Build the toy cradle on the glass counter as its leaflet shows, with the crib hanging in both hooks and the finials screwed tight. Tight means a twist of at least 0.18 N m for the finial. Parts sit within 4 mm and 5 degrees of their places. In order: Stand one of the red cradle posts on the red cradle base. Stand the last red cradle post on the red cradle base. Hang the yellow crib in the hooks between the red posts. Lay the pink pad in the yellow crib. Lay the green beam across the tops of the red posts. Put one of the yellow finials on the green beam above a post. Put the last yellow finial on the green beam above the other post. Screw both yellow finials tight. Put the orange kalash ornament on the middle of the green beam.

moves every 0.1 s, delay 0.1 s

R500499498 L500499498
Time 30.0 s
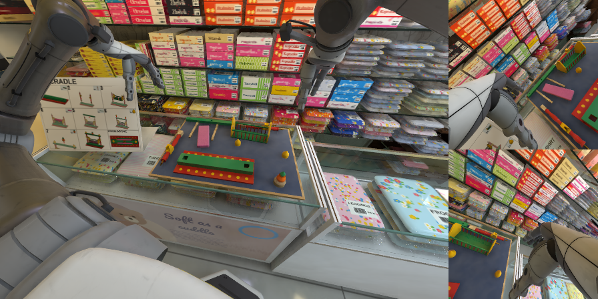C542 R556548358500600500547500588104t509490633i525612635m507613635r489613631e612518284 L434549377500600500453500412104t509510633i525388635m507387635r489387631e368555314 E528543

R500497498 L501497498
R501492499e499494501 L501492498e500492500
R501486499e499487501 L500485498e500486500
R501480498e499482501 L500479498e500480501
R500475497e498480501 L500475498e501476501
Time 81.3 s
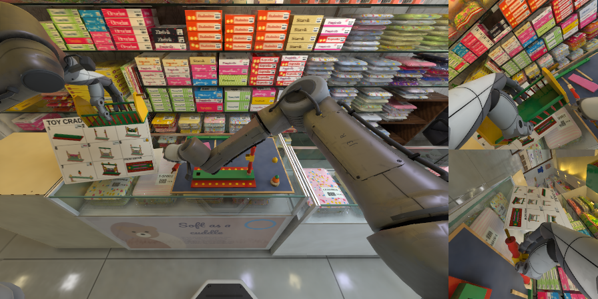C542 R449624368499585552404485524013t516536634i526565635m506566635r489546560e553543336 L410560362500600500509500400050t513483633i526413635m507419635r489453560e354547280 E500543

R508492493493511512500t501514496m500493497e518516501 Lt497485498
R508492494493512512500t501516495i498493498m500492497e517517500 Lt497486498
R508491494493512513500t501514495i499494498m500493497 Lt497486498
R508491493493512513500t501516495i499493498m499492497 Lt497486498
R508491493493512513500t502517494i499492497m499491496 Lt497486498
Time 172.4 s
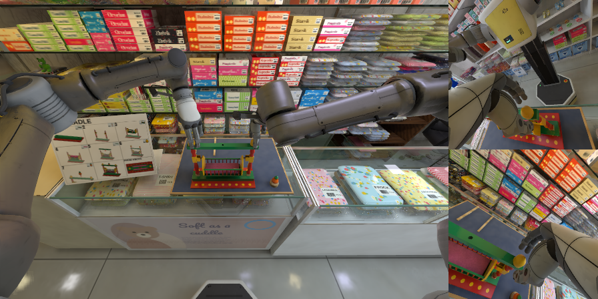C542 R528589361501600499493501600047t513519634i526582636m507583635r489544571e616523311 L468589361499600500437499578048t513482634i525417635m507417635r489456571e392535321 E500543

R500496499500454501500e525499478 L500496499500454499500
R501498499500455502500e516496483 L499498499501455499500
R501499499500456501500 L499499499501456499500
R500498500500458501500 L499499499501457499500
R500497500500460501500e495502506 L499499500501459499500
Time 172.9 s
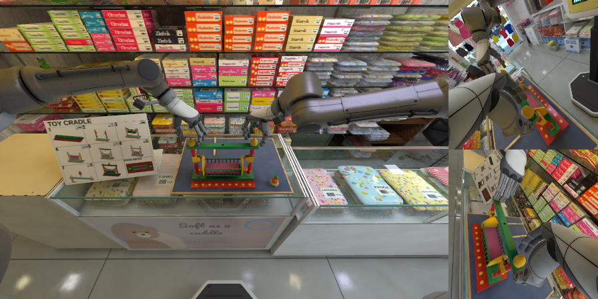C542 R528589361502600500420502560047t513519634i526582636m507583635r489544571e623520304 L468588362499600499400499504048t513482634i525417635m507417635r489456571e376527308 E500543

R499498500500460501500e494518513 L500499500501460499500
R500499499499460501500 L501500499501460500500
R500499498499459501500 L501500498501460500500
R499498498499458500500 L501499498502459499500
R498498498499456500500 L500499498502457500500
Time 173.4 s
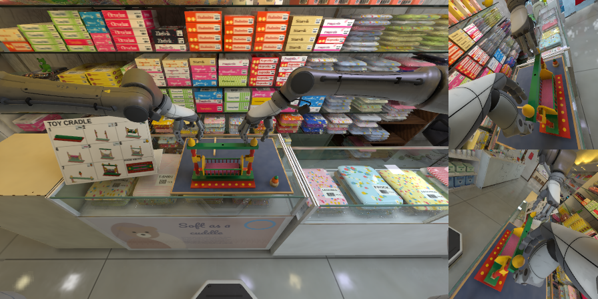C542 R528589362500600501401500488047t513519634i526582636m507583635r489544571e618530313 L468588362499600498425498434048t513482634i525417635m507417635r489456571e372522302 E500543

R498499498499454499500e465517529 L499500498501455500500
R500502498499454499500 L500501499501454500500
R500503498499454499500e458511527 L501502499501454501500
R500503498499454499500e457503523 L501503499501455501500
R500502498499458499500t501504500i499496500m500497500 L501502499501458502500t501497500i500502500m500502500
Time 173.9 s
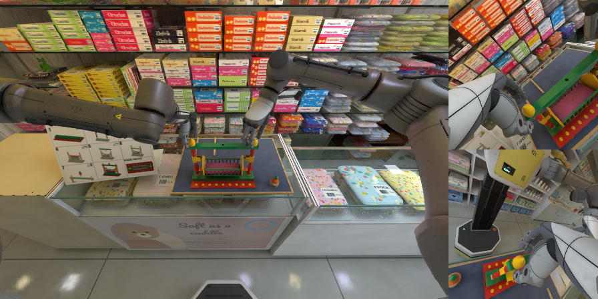C542 R528590361499600501444500417047t513519634i526582636m507583635r489544571e600536325 L468589361501600499501499400048t513482634i525417635m507417635r489456571e383524313 E500543

R500501498499467498500t501506500i499494500m500495500e468502514 L501501498501467502500t501495500i500504500m500505500
R500501498500478498500i500494500m500495500 L501500498501478502500t501495500i500504500
R500500498500489499500t500501500i500499500m501500500 L500500498500489502500t501495500i500504500m500505500
R500499498t500505499i500497499m500498499 L501499498500497501500t500498500i500500501m500501500
Rt500501500i500499500m500498500 Lt500494499i500502500m499503500r500500499
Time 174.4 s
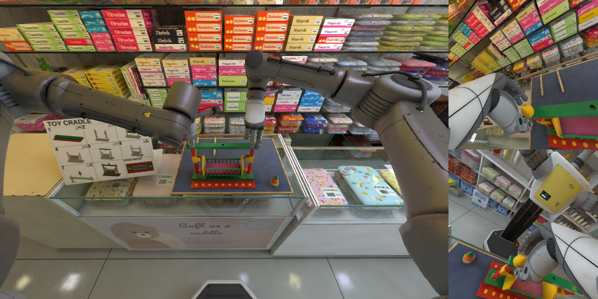C542 R528591361500600500485500401037t514525634i525576636m507579635r489544571e591537329 L468590361500600500544500410037t514475634i525422635m507423635r489456571e393523319 E500543

Rt500503500i500497500 Lt500499500m500501500r500500501
Rt500500501i500499500 Lt500498500m500502500r501500500
Rt501503500i500495500m500496500 Li500502500r500500501
Rt501504500i500495500m500495500 Lt501496500i500504500m500505500
Rt501505500i500495500m500495500 Li500504500
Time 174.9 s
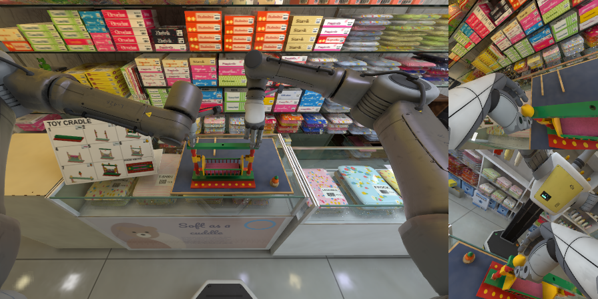C542 R528590361500600500485500401028t515528634i525571636m507574635r489544571e591537329 L468590361500600500544500410031t515472634i525425635m507426635r489456572e393523319 E500543

Rt501504500i500495500m500495500 Lt501496500i500504500m500505500
Rt500499500i500499500m500495500 Lt501496500i500504500m500505500
Rm500495500 Li500504500m500505500
Rm500495500 Lt500501500i500499500m500505500
Rt501506499i500497499m500499499 Lt500496499i500501499m500501499r500500499
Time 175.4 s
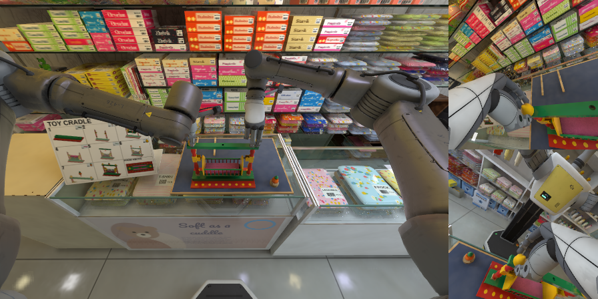C542 R528590361500600500485500401022t515529634i526568636m507567636r489544571e591537329 L468590361500600500544500410021t515469634i526430636m507433636r489456572e393523319 E500543

Rt501512498i499495499m500499499r500500498 Lt501489497i499504499m500502498r500500497
R500499499500502500500t501511498r500500497 L500500499500503500500t501487497i499505499m500503498
R500499499501509500500t501510498i499495499m500496499r500500497 L500500499500510500500t501492498i500504499r500500497
R499499499501518500500t501509497i499494498m500495498r500500497 L500500498500518500500t500492498i500505499r500500497e486501491
R500499498500527500500t501509497r500500497 L501500498500527500500t501490497i499506498m499505498r500500497
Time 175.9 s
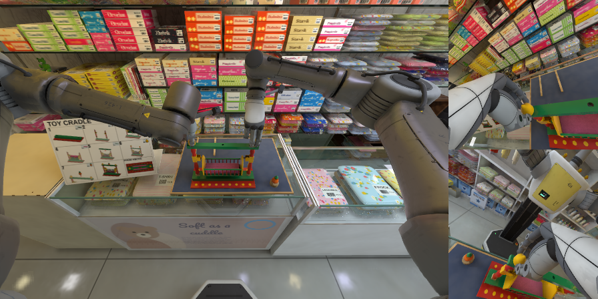C542 R528590361501600500476501403020t515531634i525568636m507567636r489544568e594536328 L468590361500600500534500406020t516467634i526430635m507433635r489456568e389523317 E500543

R501499498500533500500t501511497i499494498r500501497e523495489 L500500499500533500500t501489497r500500497
R501499499500535501500t501513497i499494498m499495498r500501497 L500500499500534500500t501487496i499507498m500506498r500499497
R500499499501535501500t501515496i499493498r500501497 L500500499500535499500t501487496m500505498r500499497
R501499499501535501500t501514496r500501497 L500499499500535499500t501488496r500499497
R500499499500535501500t501514496m500495498e526491482 L500499499500535499500t501488496r500499497e483498483
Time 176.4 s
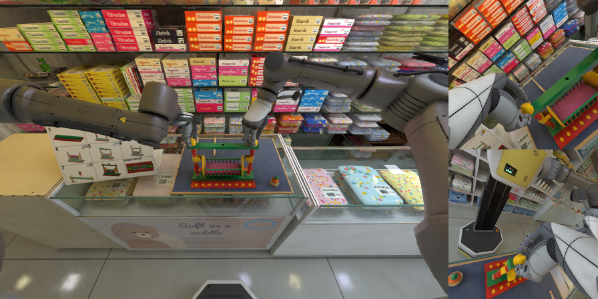C542 R528591361502600500424501436019t515531634i526567635m506566635r489545563e608534320 L468590362499600500473500404019t516467634i526430635m507434635r489455563e376525307 E500543

R500499499500535501500t501514496r500501498 L501499499499535499500t500488497
R500499499501535501500t501514496 L500500498499535499500t500487497r500499499
R501499499501535501500t501514496e520485480 L500499499500535499500t500487497r500499499
R501499499501536501500t501514496 L500499499500535499500t500487497m500504499
R501499499501535501500t501514496 L500500499499534499500t500487497
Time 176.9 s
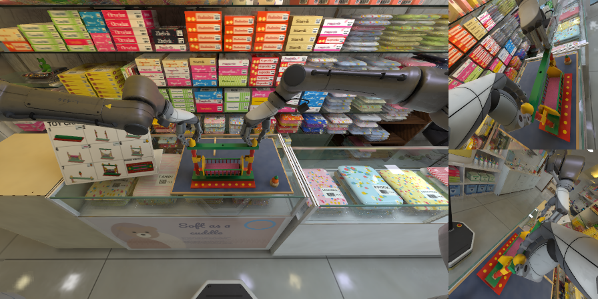C542 R528590362502600500400502497019t515532634i526567635m507566635r489546560e619525310 L468591362499600500419499441019t516467634i526430635m506434634r489454560e373521302 E500543

R500499499501535501500t501514497 L500499499499535500500t500488497
R500499499501535500500t500514497 L501499499500535500500t500488496
R500499499501535500500t500514497 L501499498500535500500t500488496
R499499498501535500500t500514496 L500499498499536500500t500488496
R500500498502535501500t500514496 L500499498499536500500t500488496i499508498e520518523
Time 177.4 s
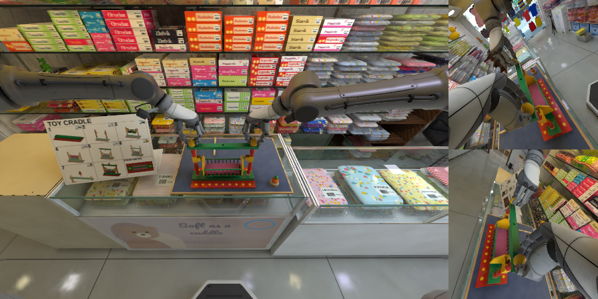C542 R528590362501600499420502559019t515532634i526567635m507567635r489546560e623519304 L468590362500600501400500502018t516466634i526430635m506434635r489454560e378527310 E500543

R500500499502535501500t500514496 L501499498499536501500t500488497
R500499499501535500500t500513496 L501499498499535501500t500489497
R500499499501535500500t500513496 L500499498499535501500t500489497e529511523
R500499499501535500500t500513496i499492498 L499499498500536501500t500489497i498508498
R500499499501535499500t500513496e475496520 L499499498500535502500t500489497
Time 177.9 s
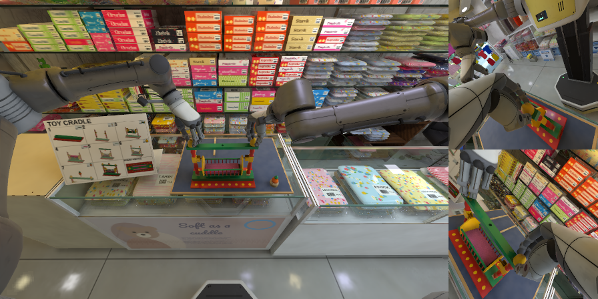C542 R528590361499600500473500596019t515532634i526567635m507567635r489546560e618523310 L468590361501600500423501564018t516466634i526430635m506435635r489454560e390533320 E500543

R500499499501535499500t500513496 L499499498500535502500t500489497
R500499498500535499500t500513496 L499499498500535502500t500489497e533505518
R500499498500533499500t500513496 L499499499500533502500t499489497
R500499499500526498500t500513497 L499499499500526502500t499489497
R500499499500517498500t500508498i499496499m500497499 L499499498500517502500t500493498i500505499m500502499
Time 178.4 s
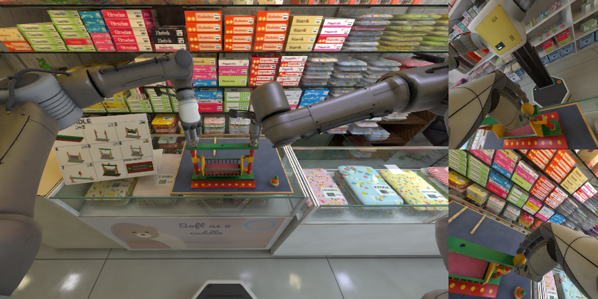C542 R528590361499600500536500593019t515532634i526567636m507567635r489546560e604520319 L469591361501600500476500597018t516466634i525430635m506435635r489454560e404536328 E500543

R500499498500508499500t500502500i500499500m500499500 L498499498500508501500t500499500i500501500m500501500
Rt500500499i500501500m500501500 Lt500501500i500499500m500499500
R500499499500500499500t500500499i500501500m500501500
Rt500500499i500501500m500502500 Li500499500m500499500
Ri500501500m500502500 Lt500501500i500499500m500499500
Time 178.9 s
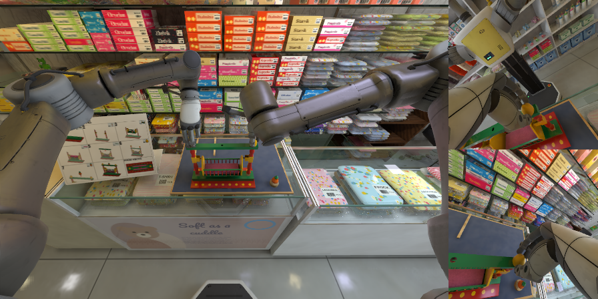C542 R528590362500600500546500589022t515530634i527568636m507568635r489546560e601520321 L468591361500600500487500599021t516468634i525428635m506433635r489454560e405537328 E500543

Rt499497501i500504500m500504500 Lt499504500i500496500m500496500
Rt499492500i499510499m500508500r500498504 Lt499508500i500493500m500488500r500502505
Rt498490500i499511499m500511500r500497507 Lt498510500i500490500m500486500r500503507
Rt499492500i499510500m500510500r500498508 Lt499509500i500492500r500502508
Rt499496500r500499506 Li500496500r500501506
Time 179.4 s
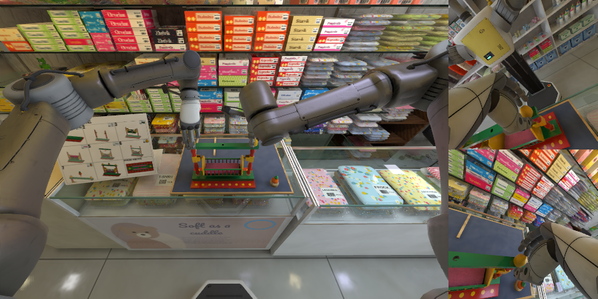C542 R528590362501600500545500589042t514521634i526579635m507579635r489544566e601520320 L468591361500600500487500599042t514477634i525419636m506420635r489456566e405536328 E500543

Rt500499500i500502500r500500504 L500499499i500500499r500500504
Li500501500
hold
R500499498500497500500 L500499498500497500500
R500498498500488500500e510500494 L500498498500488500500e495497498
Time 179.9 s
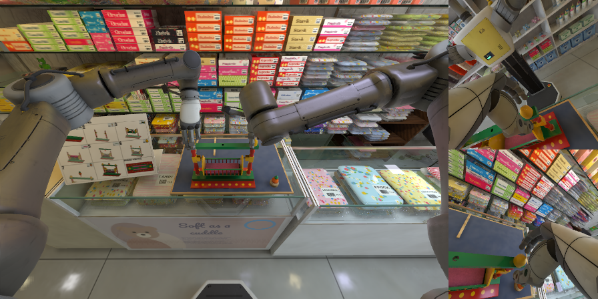C542 R528590362501600500545500589048t513519634i525583635m507582635r489543571e602520320 L468591361500600500486500599047t513481634i525417635m506418635r489457571e405536328 E500543

R500497499500477500500 L500497499500477500500
R500496499500465500500 L500496499501465500500
R500495498500457500500e536505477 L500495499501457500500e469494484
R500495498500455501500e534503475 L500495498500455500500e467490480
R500495498500454501500e529502476 L500495499500454499500e466489477
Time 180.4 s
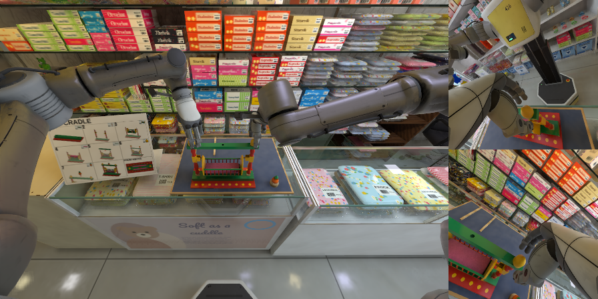C542 R528589361502600500488500599048t513519634i526583635m507583635r489543571e617521310 L468589361499600500434499575047t513481634i526417636m506418635r489457571e391532320 E500543

R500497499500454501500e522500480 L499497499501454499500e467489475
R500498500499455501500 L499498499501455499500
R500499499499458501500 L499499499501458499500e477484476
R500498500500460502500 L499500500501460499500
R501498500500461501500e497506506 L499500500501460499500
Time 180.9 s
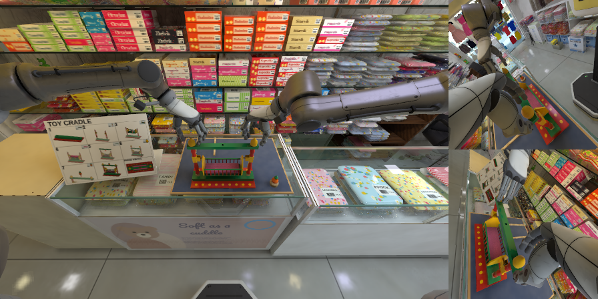C542 R528589361502600500418502557048t513519634i526583635m507583635r489543571e622518304 L468588362498600499400498501047t513481634i526418636m506418635r489457571e377523307 E500543

R500498500500461501500 L500499499502460499500
R500499498499460501500 L500499498502461499500
R499498498499460500500 L501499497501461500500e495504496
R498498498499459500500 L501499498501460500500
R498499498498456500500 L500499500502457499500
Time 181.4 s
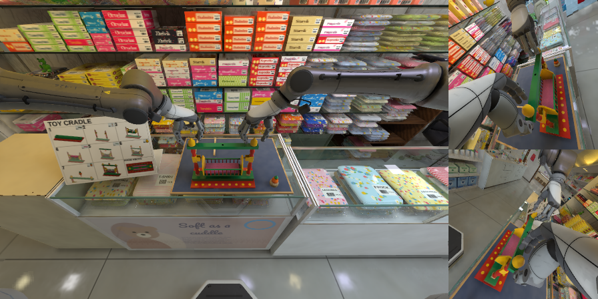C542 R528588362501600501401501487048t513519634i526583635m507583635r489543571e617528313 L468588362498600499426498432047t513481634i526418636m506418635r489457571e373520303 E500543

R499500498498455500500 L500500500502455500500
R500502498499454499500e462516528 L500502499501454500500
R500503498499454499500 L501502498501454501500
R500503498499454499500e457504523 L500502498501455501500
R500502498499459499500t500503500i500497500m500497500 L501502499501459501500t500497500i500503500m500503500
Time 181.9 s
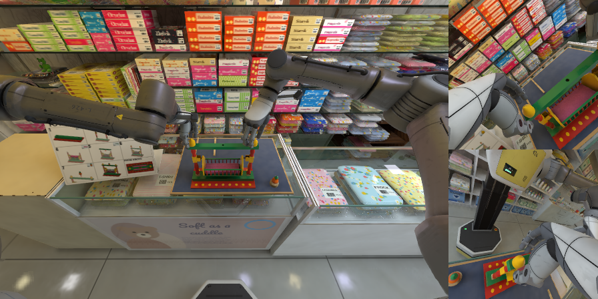C542 R528590361500600501445500416048t513519634i526583635m507583635r489543571e599535326 L468590361501600499503499400047t513481634i526418636m506418635r489457571e384522313 E500543

R499500498500468499500t501505500i500496500m500495500e470501513 L500502499501468502500t501495500i500505500m500504500
R499501498500479499500i500496500m500495500 L500500498501479502500i500505500m500504500
R500500498500490499500t501504500i500496500m500496500 L501499498500490502500t501496500i500504500m500504500
R500499498t500501500i500499500m500499500 Lm500501500
Rt500506499i500498500m500497499r500500499 Lt500501500
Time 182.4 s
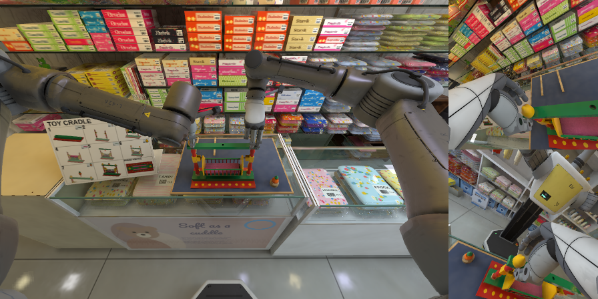C542 R528590361500600500485500401036t514524634i526577635m507576635r489543571e591535329 L468591361500600500544500410036t514476634i525424636m506423635r489457571e393521319 E500543

R500499499500500499500t500501500m500499500r500500501 Lt500501500i500501500
Rt500501500m500499500r500500501 Lt500495499i500503499m500503499
Rt500506499i500496499m500497499r500500498 Lt500499500i501500500m501500500
Rt500501500i500499500m500499500r501500500 Lt500499500i500501500m501500500
Rt500500501i500499501m500498501r500500501 Lm500499501
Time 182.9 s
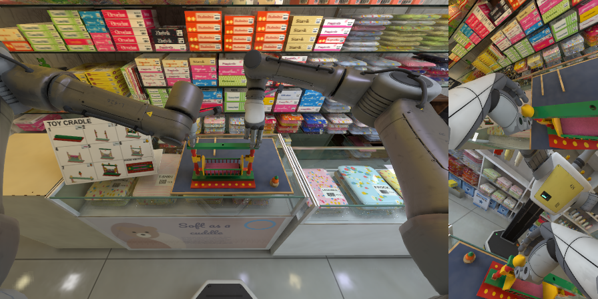C542 R528590361501600500485500401028t515529633i526574635m507573634r489543570e591535329 L468591362499600500544500410033t515474634i526426635m507424635r489457571e394521319 E500543

Rt500501501i500498501m500497501 Lt500497500i500504500m500504500
Ri500495500m500496500 Li500505500m500504500
Rt501505500i500494500m500495500 Lt501496500i500505500m500505500
Rt501504500i500494500m500495500 Lt500497500i500505500m500504500
Rt500499500i500494500m500495500 Lt500497500i500505500m500504500
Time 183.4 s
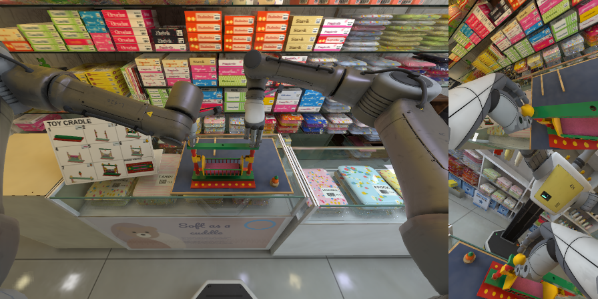C542 R528590361501600500485500401022t515531634i526569636m507569636r489543572e591535329 L468591362499600500544500410025t515471634i526431635m507428635r489457571e394521319 E500543

Rt500504499i500498499m500499499r500500499 Lt500502500i499500500m500505500
Rt501512497i499497498m500498498r500500497 Lm500504500
R500500499500503500500t502518495i499496498m500496498 L500500499500503500500m500505500
R500500499500510501500t501515496i499494498m500495498r500500497 L500500498500510499500m500505500
R500500499500519501500t501513497i499492498m500494498r500500497 L500500498500519499500i501500500m500505500e483503490
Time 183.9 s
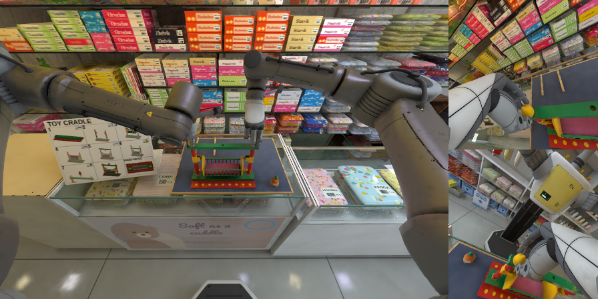C542 R528591361501600500481500402019t516533634i526569635m507568635r489544569e592535328 L468591362499600500540500409023t515473634i525431636m507435635r489457571e392522318 E500543

R500500498500528500500t501513497r500500497 L500500498500528499500t500496499i500502499m500500499
R500500498500533500500t501513497r500500497e524496488 L500499499500533499500t501489498i500505498m500501498r500500498
R501500499500535501500t501513496r500501497 L500499499501535499500t501486497i499507498m499504497r500500497
R501500499500535501500t501514496r500501497 L501499498501535499500t501487497m499506498r500500497
R501500499500535501500t501514496r500501497e527494483 L501499498500535499500t500488497i499508498r500500497e481501482
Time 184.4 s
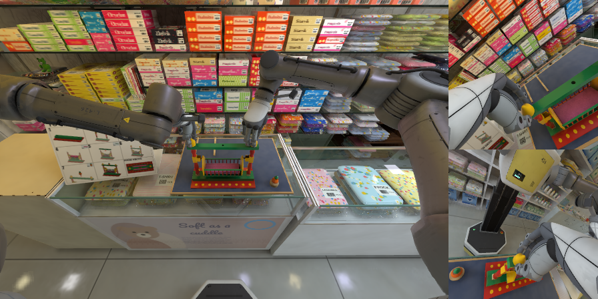C542 R528591361501600500432500427019t516532634i526568635m507567635r489544564e606533322 L468591362500600500485500401018t515469633i525432635m506437634r489456568e378524308 E500543

R501500499501535501500t501514496 L500499499500535499500t500488497r500500497
R500500498501535501500t501514496r500501498 L500498499500535499500t500488497r500500497
R500500499500535501500t501514496e521487481 L500499499500535499500t500487497r500499497
R501500499500536501500t501514496r500502499 L500499499500535499500t500487497r500499497
R501500499501536500500t501514496 L500499499500535499500t500487497r500499497
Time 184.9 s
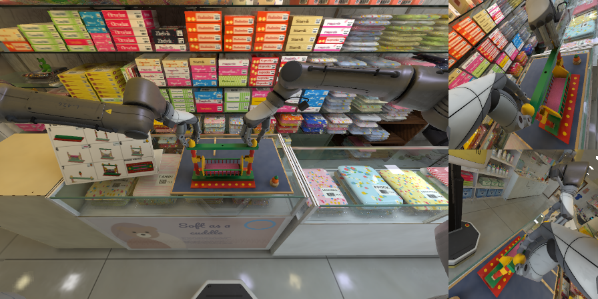C542 R527591362501600499401501485019t516533634i526568635m507567635r489546560e618525311 L468591361499600500427500431017t515469634i526433635m506439634r489456564e373521302 E500543

R501500499501535500500t501513496 L500499499500535500500t500488497r500499498
R500500499501535501500t501513496e506479486 L501499499500535500500t500488497
R500500499501535501500t501513496 L501499499499535500500t500488497r500498499
R500500498501534500500t501513496 L501499499499535500500t500488497
R500500498501534500500t501513496 L501498498499535500500t500488497i498509498
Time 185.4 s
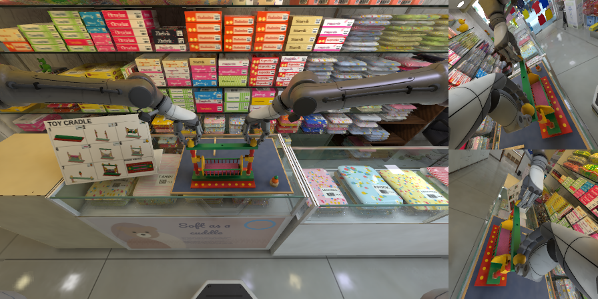C542 R528591362501600499413501550019t516533634i526568635m507567635r489547560e621516304 L468591362500600501400500491017t515469634i526433635m506439634r489454561e377524308 E500543

R500500498501535501500t501513496 L501498498499535500500t499488497e519517522
R500500499501536501500t501513497 L501499498499536500500t499488497
R501500499501536500500t501513497 L501499498499536500500t499488497i499509497
R500500499501535499500t501513497 L500499498499535501500t499488497m501503499e529511523
R500500499501535499500t501513496 L499499498499535501500t499488497
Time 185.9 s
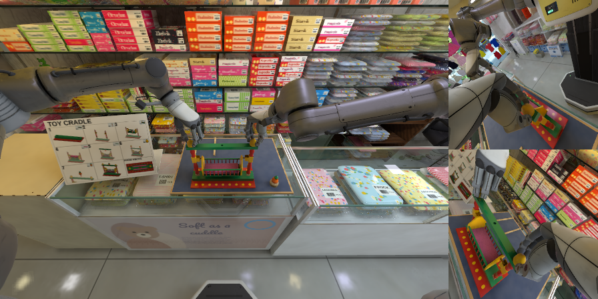C542 R528591362500600499462500593019t516533634i526568635m507567635r489547560e619520308 L468591361501600501416500554017t515469634i526433636m506438634r489453560e388532318 E500543

R500500499501535499500 L499499498500535501500t499489497
R500500499500535499500e471495521 L499499498500535501500t498494498i499507498m500502499e532507519
R501500499500535499500 L499499499500535501500t498494499m500503499
R501500499500532499500 L499499499500531501500t498493498
R501500499500525499500 L499499499500524502500t498492498
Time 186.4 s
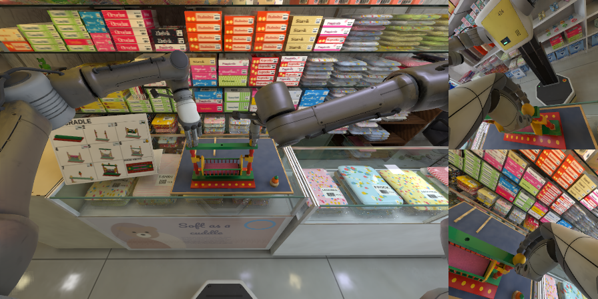C542 R528591362499600500527500596018t516533634i527568635m507567635r489547560e605518318 L468591361502600500467500595018t515469634i526432636m507437635r489453560e402535327 E500543

R501500498500516499500t501507498i499496499m500497499e482496509 L499499498500516502500t499495499i499504499m500502499e517500506
Rt500501500i500499500m500499500 L499499498500507501500t500499500i500501500m500500499
R501500498500502499500t500500499i500501500m500501500 Lt500501500i500499500m500499500
R500500499500500499500t500500499i500501500m500502500 Li500499500m500499500
Rt500501500i500501500 Lt500501500i500499500m500499501
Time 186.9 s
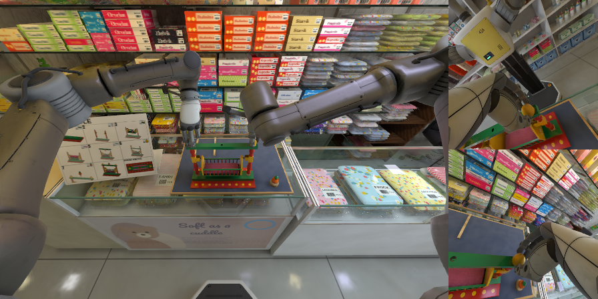C542 R528591361500600500546500589021t515530634i527569636m507567635r489547560e601517320 L468591361501600500487500599021t515471634i526432636m507437635r489453560e405535328 E500543

Rt500500501i500501500m500502500 Li500498500m500498500
R500499499t499496500i500505499m500505500 L500499499t499504500i500495500m500495500
Rt499492500i499510499m500509500r500498505 Lt499507500i500492500m500486500r500502505
Rt498490500i499511500m500511501r500497507 Lt498509500i500490500m500485500r500503507
Rt499492500m500509500r500497507 Lt499508500i500491500m500488500r500503507
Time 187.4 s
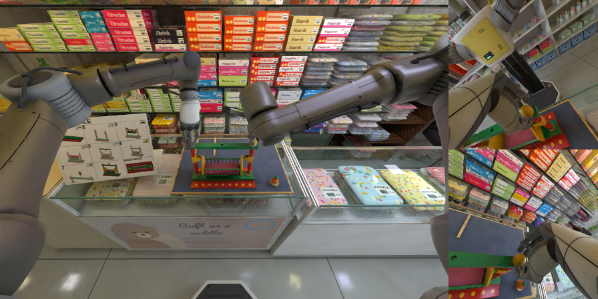C542 R528591362500600500546500589036t514525634i526578635m507575635r489545563e601517320 L468591361500600500486500599035t514476634i526424636m507426635r489455563e405535328 E500543

Rt499496500r500499505 Lr500501505
Rr500500504 Lt500501500r500500504
Lt500499500
hold
R500498499500496500500 L500498499500496500500
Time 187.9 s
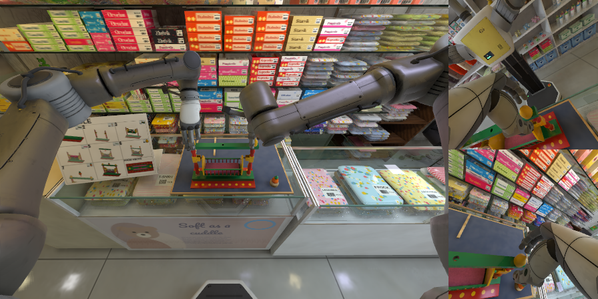C542 R528591362500600500546500589047t513519634i526582635m507582635r489544571e601517320 L468591361500600500486500599048t513482634i526417636m507417635r489456571e405535328 E500543

R500498499500487500500 L500498499500487500500
R500497498500476500500 L500497498500476500500
R500496498500464500500 L500496498500464500500e476495488
R500495498500457500500 L500495498501457500500e469492483
R500495498500455501500 L500494498501455499500e466491479
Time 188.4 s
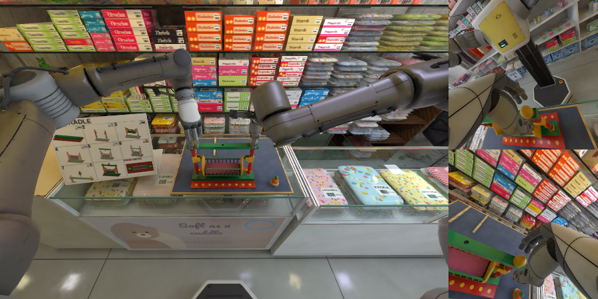C542 R528590361501600500504500600047t513519634i526582635m507582635r489544571e613519312 L468590361499600500446499584048t513481634i526417636m507417635r489456571e395532322 E500543

R500496498500454501500 L499495499500454498500e466489476
R501497499500454501500 L499498500500454499500e469487475
R501498500500456501500 L499499500501456499500
R501499500500459502500 L499499499501459499500
R500499499500461502500 L499499499501461499500e483480478
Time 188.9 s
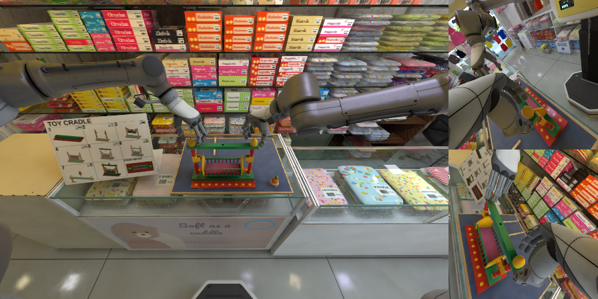C542 R528589361502600500427501569047t513519634i526582635m507582635r489544571e622517303 L468589362499600500401499515048t513481634i526417636m507417635r489456571e379524309 E500543

R500498500500462501500e494502507 L499500499501461499500
R500498500500463500500e494518514 L499499499501462499500
R499499498499462500500 L500499499501463499500
R499499497499461500500 L501499498501463500500e493504495
R499499498499461500500 L501500497501461500500
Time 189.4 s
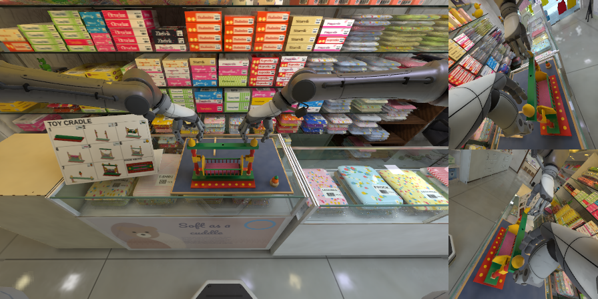C542 R528589362501600501400501504047t513519634i526582635m507582635r489544571e619524310 L468589362499600499416499446048t513481634i526417636m507417635r489456571e374516302 E500543

R499499498499458500500 L499500499502458499500
R499499498498455500500e467520529 L500500499502456499500
R500501498498454499500 L500502499501454500500
R500503498499454499500e459513527 L501502499501454501500
R500504498499454499500e457507524 L501502499501455501500
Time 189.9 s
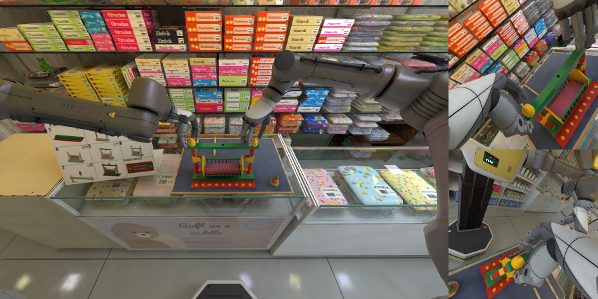C542 R528589361499600501429500429047t513519634i526582635m507582635r489544571e604533323 L468589362501600499483500402048t513481634i526417636m507417635r489456571e380520309 E500543

R500503498500457499500t501503500i500497500m500498500e460503520 L501502498501458501500t501497500i500504500m500502500
R500502498500466499500t501506500i500495500m500496500 L500502498500466502500t501495500i500507500m500505500
R500501498500477498500i500495500m500496500 L500501498500476502500t501495500
R500500498500488498500t501504500i500496500m500496500 L500500499500488502500t501496500m500505500
Ri500499500m500499500 Lt500496499i499503499m500502499
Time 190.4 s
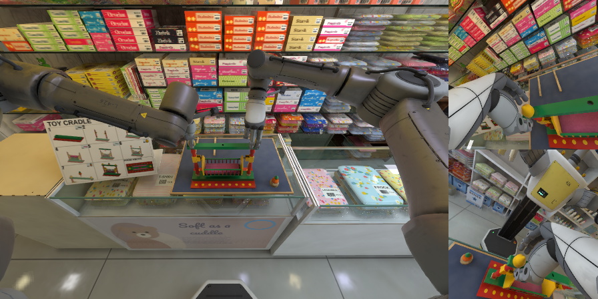C542 R528591361499600500484500401037t514524634i526577635m507578635r489544571e591535329 L468591361501600500543500410037t514476634i526424636m507422635r489456571e393519318 E500543

Rt500499500 Lt500501500i500501500m500501500
Rt500500499i500499500 L501499498t500501500i500499500
Rt500499500i500499500 Lt500499500i500502500m500501500
Rt501504500i500496500m500497500 L500499499t501496500i500506500m500505500
Ri500495500m500496501 Lt501496500
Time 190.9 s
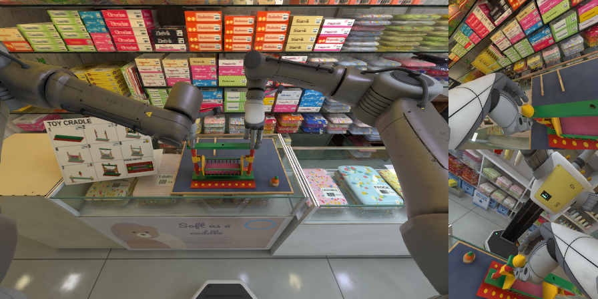C542 R528591361500600500485500401036t514525634i526575635m507578635r489544571e591535329 L468591361500600500544500410033t514475634i526426636m507424635r489456571e394519318 E500543

Rt501504500i500495500m500496500 Lt501496500i500506500m500504500
Rt500503500i500495500m500495500 Lt501496500i500506499m500505500
Rt500503500i500495500m500495500 Lt500499500i500506499
Rt500503500i500495500m500495500 Lt500501500i500501500m500504500
Rt500499500i500499500m500495500 Lm500505500
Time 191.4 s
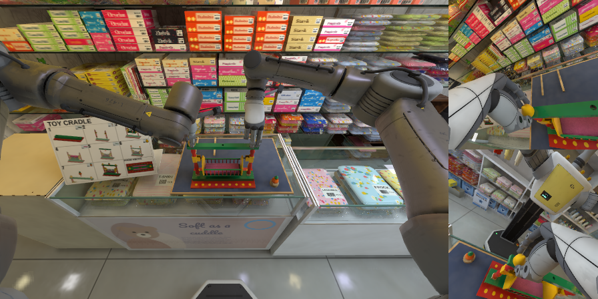C542 R528591361500600500485500401023t515530634i526568636m507570635r489544571e591535329 L468591361500600500544500410023t515472634i526433636m507432635r489456571e394519318 E500543

Rm500495500
Rm500495500 Lm500505500
R500499498500502500500t500504499i499497499m500499499 L501499499500502500500t500498500i500502500m500501500
R500500498500509500500t501510499i499495499m499499499r500500499e502497499 L501499498500508500500t501492499i499505499m500502499r500500499
R501500498500517500500t501510498m499498498r500500497 L501500498501516500500t501487497i499506498m500504498r500500497
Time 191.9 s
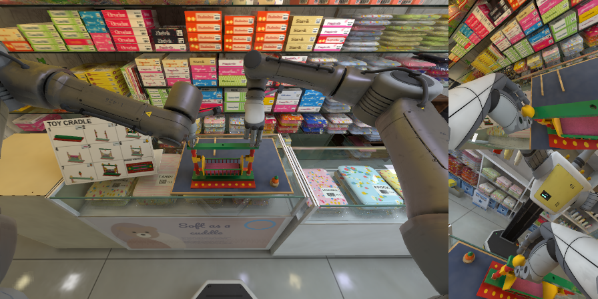C542 R528591361500600500482500402021t515528634i526566635m507566635r489544571e592534328 L468591361500600500541500409022t515473634i526433636m507437636r489456571e393519318 E500543

R501499499500526500500t501510498i499495499m500496499 L500500498500526500500t501488497
R500499499500532500500t501510498i499493498r500500497 L500499499500533499500t501489497i499506498r500500497e473506482
R500500499500535501500t500511497i499492497m500495498r500500497 L500499499500535499500t501488497i499508497m499505497r500500497
R501500499500536501500t501512496r500500497e528494484 L500499498500535499500t501487497r500500497
R502499499500535501500t501514496i498492497r500501497 L501499499500535499500t501487497r500499497
